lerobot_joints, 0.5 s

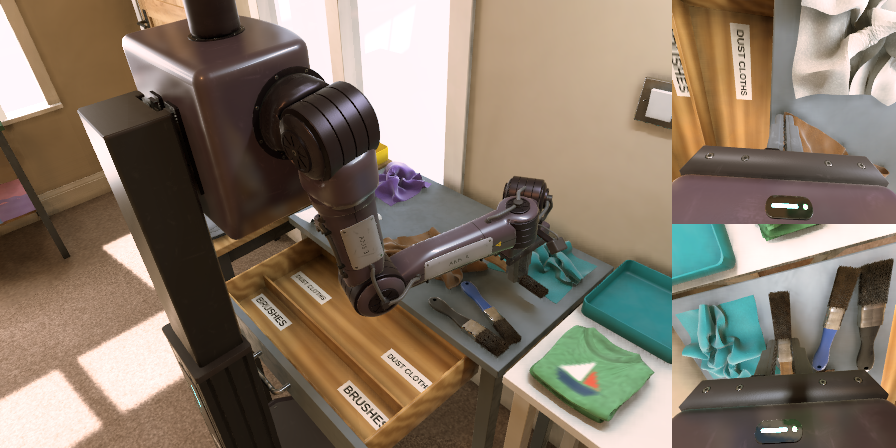R joints 7 -2 17 92 -41 -94 -59, 487 -268 874, 9 0 -100, -99 12 -9, 21. L joints 23 39 -62 106 -72 -54 43, 319 128 818, 8 0 -100, 100 0 8, 2. Torso joints 847. Base. Camera -241 -683 1613, 45 67 -59, 78 -61 -10
{"right_j1.pos": 6.8, "right_j2.pos": -2.5, "right_j3.pos": 16.7, "right_j4.pos": 92.3, "right_j5.pos": -40.9, "right_j6.pos": -93.9, "right_j7.pos": -59.0, "right_grip.pos": 19, "left_j1.pos": 22.8, "left_j2.pos": 39.4, "left_j3.pos": -62.2, "left_j4.pos": 105.8, "left_j5.pos": -72.0, "left_j6.pos": -54.4, "left_j7.pos": 42.7, "left_grip.pos": 2, "t1.pos": 846.8, "forward.pos": 0.0, "left.pos": 0.0, "turn_left.pos": 0.0}

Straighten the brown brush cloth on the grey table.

{"right_j1.pos": 9.6, "right_j2.pos": 2.0, "right_j3.pos": 16.6, "right_j4.pos": 81.6, "right_j5.pos": -42.9, "right_j6.pos": -91.1, "right_j7.pos": -63.7, "right_grip.pos": 14, "left_j1.pos": 22.8, "left_j2.pos": 39.4, "left_j3.pos": -62.2, "left_j4.pos": 105.8, "left_j5.pos": -71.9, "left_j6.pos": -54.4, "left_j7.pos": 42.7, "left_grip.pos": 3, "t1.pos": 846.8, "forward.pos": 0.0, "left.pos": 0.0, "turn_left.pos": 0.0}
